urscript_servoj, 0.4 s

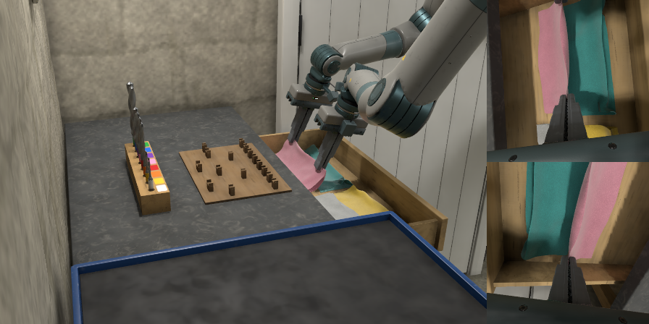R joints 11 33 -39 96 16 -71 -81, 530 -298 759, 34 -8 -94, 82 51 25, 2. L joints 28 3 -84 86 9 -79 24, 437 -122 758, 34 -9 -94, -82 -52 -25, 2. Torso joints 911. Camera 366 1246 1378, 18 -89 -41, -98 -20 -1
servoj([0.1852, 0.5795, -0.6853, 1.6786, 0.2824, -1.2395, -1.4068]) # right
rq_move(251) # right
servoj([0.4960, 0.0506, -1.4589, 1.4934, 0.1612, -1.3738, 0.4182]) # left
rq_move(251) # left
set_torso([0.911])

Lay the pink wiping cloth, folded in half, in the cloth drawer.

servoj([0.1406, 0.5980, -0.6881, 1.6623, 0.2716, -1.1906, -1.3986]) # right
rq_move(255) # right
servoj([0.4581, 0.0202, -1.4774, 1.4395, 0.1320, -1.3420, 0.4341]) # left
rq_move(255) # left
